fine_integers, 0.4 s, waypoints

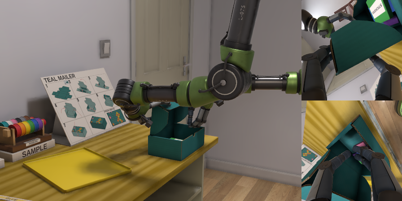R 499 68 101, 38 23 -89, -92 18 -35, 6, tips 0 -11 146, 12 10 147, -12 13 148. L 515 213 164, 24 -95 -19, 57 29 -77, 74, tips 0 47 145, 12 -44 147, -12 -45 147. Base. Camera -614 987 478, 82 -54 -20, -55 -84 1
49917,6773,10082,-17647,20221,-1069,583,0,-1100,14554,1151,1044,14686,-1151,1342,14761,51546,21253,16400,4381,20185,-15344,7434,0,4651,14550,1152,-4449,14658,-1151,-4537,14667,0,0,0

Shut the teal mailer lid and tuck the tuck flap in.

49165,1400,11640,-15845,24284,3776,1120,0,-1501,14554,1152,1343,14686,-1152,1422,14709,51493,21034,16176,4574,20250,-15146,7187,0,4622,14560,1151,-3932,14665,-1151,-4555,14673,5,-2,0
